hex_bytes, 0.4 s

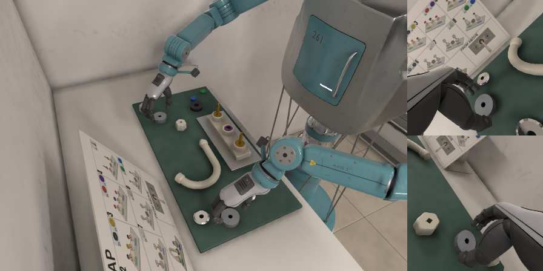R -134 634 762, 0 100 0, -71 0 -71, 58, tips 15 10 124, 24 84 126, 6 84 125. L 91 633 374, 0 100 1, 91 -1 41, 58, tips 15 -11 125, 24 -84 125, 6 -83 125. Base. Camera 1480, 2 70 71, 100 -3 0

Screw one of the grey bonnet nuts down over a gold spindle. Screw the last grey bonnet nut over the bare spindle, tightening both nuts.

7FB80082680E8017FF6468008008008008008008008008007F67F18328047FC7E5646800800800800800800800800800800800800
